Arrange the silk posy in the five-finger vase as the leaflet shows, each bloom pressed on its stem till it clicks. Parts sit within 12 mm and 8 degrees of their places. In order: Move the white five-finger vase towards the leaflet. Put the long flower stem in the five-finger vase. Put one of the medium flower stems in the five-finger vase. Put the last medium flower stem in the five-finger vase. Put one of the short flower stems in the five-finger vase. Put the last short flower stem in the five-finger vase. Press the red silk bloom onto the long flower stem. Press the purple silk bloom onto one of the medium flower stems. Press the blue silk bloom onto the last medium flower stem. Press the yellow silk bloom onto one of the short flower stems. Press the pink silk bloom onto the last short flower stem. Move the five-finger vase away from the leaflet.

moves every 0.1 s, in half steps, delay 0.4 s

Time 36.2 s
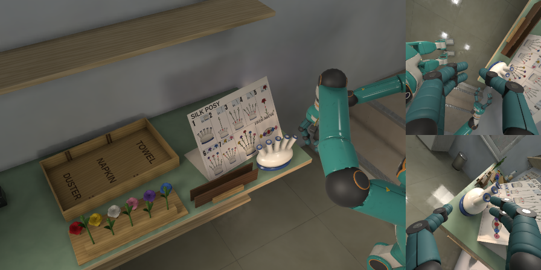C544 R610759519425535445440430537068t500453645i512538647m488538647e724711549 L586698448500600500420500560020t500519645i512482647m488482647e579660375

R505456486547444510500t500512500i500495500m500496500
R508450487544442512500i500499500m500499500
R510446487544440512500t500505498i500492498m500493498
R513440488541440512500t500502500i500499500m500499500
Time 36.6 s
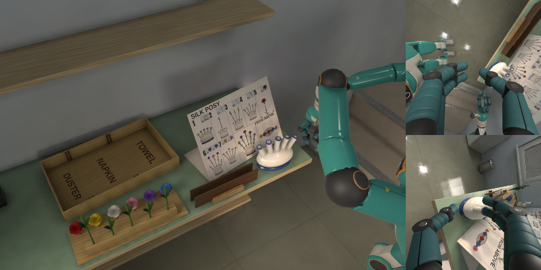C544 R612753516450558436441423476039t500466645i512523647m488523647e714701549 L586699448500600500420500560020t500519645i512482647m488482647e579660375

R514434489540440510500t500505499i500496499m500496499
R518432491540438510500t500513496i500492497m500492497
R523428491538436511500t500500501i500501500m500501500
R528426494536438508500t500504499i500497499m500497499
